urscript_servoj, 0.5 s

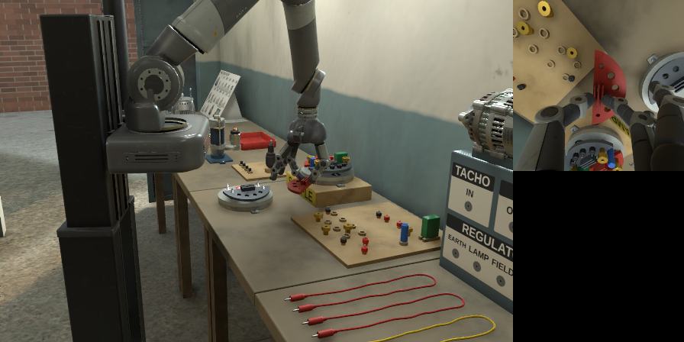R joints -5 41 36 119 147 -40 111, 437 274 917, 1 0 -100, -89 46 -1, 11, tips 0 -19 175, 30 95 176, 0 15 178, -30 97 175. Torso joints 843. Base. Camera 256 -1108 1353, 2 96 -29, 100 -3 -1
servoj([-0.0909, 0.7112, 0.6357, 2.0689, 2.5578, -0.7024, 1.9304])
rq_move(237)
set_thumb([0.000, -0.019, 0.175])
set_index([0.030, 0.095, 0.176])
set_middle([0.000, 0.015, 0.178])
set_ring([-0.030, 0.097, 0.175])
set_torso([0.843])
set_base([0.000, 0.000, 0.0000])

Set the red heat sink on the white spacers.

servoj([-0.3944, 0.6320, 0.5271, 2.1530, 2.6481, -0.5983, 2.4291])
rq_move(255)
set_thumb([0.000, -0.002, 0.168])
set_index([0.030, 0.094, 0.176])
set_middle([0.000, -0.009, 0.166])
set_ring([-0.030, 0.097, 0.176])
set_base([0.000, 0.000, 0.0002])
